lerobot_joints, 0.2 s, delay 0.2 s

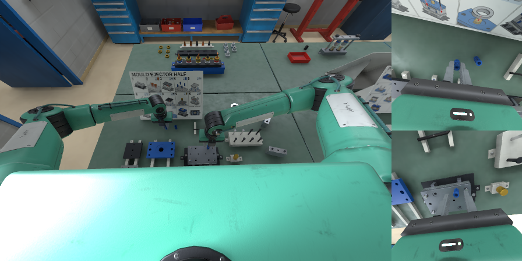R joints 75 30 -111 122 -117 74 -81, 386 -78 119, 0 1 -100, -1 -100 -1, 36. L joints 62 38 -93 96 64 -73 63, 540 174 52, 1 0 -100, -1 -100 0, 15. Torso joints 826. Base. Head -2 61. Camera 122 -1 749, 48 -1 -88, -3 -100 0
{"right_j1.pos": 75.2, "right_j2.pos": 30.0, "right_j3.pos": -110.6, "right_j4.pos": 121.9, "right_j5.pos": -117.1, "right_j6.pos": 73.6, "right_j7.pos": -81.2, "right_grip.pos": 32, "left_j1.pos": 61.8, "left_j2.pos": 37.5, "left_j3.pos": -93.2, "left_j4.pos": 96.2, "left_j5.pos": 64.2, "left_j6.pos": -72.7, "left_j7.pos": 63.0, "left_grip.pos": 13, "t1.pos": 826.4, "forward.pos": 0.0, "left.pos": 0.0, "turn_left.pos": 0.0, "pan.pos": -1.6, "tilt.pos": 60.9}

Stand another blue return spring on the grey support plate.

{"right_j1.pos": 78.8, "right_j2.pos": 40.9, "right_j3.pos": -111.0, "right_j4.pos": 116.2, "right_j5.pos": -111.6, "right_j6.pos": 68.6, "right_j7.pos": -98.2, "right_grip.pos": 32, "left_j1.pos": 62.6, "left_j2.pos": 32.2, "left_j3.pos": -94.5, "left_j4.pos": 107.1, "left_j5.pos": 61.3, "left_j6.pos": -79.2, "left_j7.pos": 78.3, "left_grip.pos": 8, "t1.pos": 826.1, "forward.pos": 0.0, "left.pos": 0.0, "turn_left.pos": 0.0, "pan.pos": -1.6, "tilt.pos": 61.0}
